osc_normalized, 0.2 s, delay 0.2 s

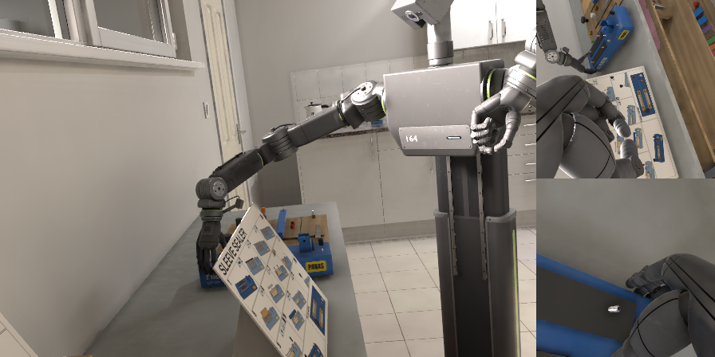R 514 -472 69, -31 -12 -94, 88 34 -33, 81, tips 13 -11 103, 17 89 104, 3 87 106, -11 89 102, -24 89 85. L 474 269 366, 57 -2 -82, 33 92 21, 0, tips 15 -31 90, 16 -48 92, 5 -37 63, -9 -34 56, -18 -33 50. Base. Camera 1380 589 535, -71 -68 -18, -67 73 -13

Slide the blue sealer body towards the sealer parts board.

[0.003, 0.007, 0.174, 0.000, 0.000, 0.000, -1.00, 0.000, 0.000, 0.000, 0.000, 0.000, 0.000, -0.008, 0.014, -0.006, 0.006, 0.008, -0.004, 0.000, 0.000, 0.000, 0.000, 0.000, 0.000, 0.000, 0.000, 0.000, 0.99, 0.000, 0.000, 0.000, 0.000, 0.000, 0.000, 0.000, 0.000, 0.000, 0.000, 0.000, 0.000, 0.000, 0.000, 0.000, 0.000, 0.000, 0.000]
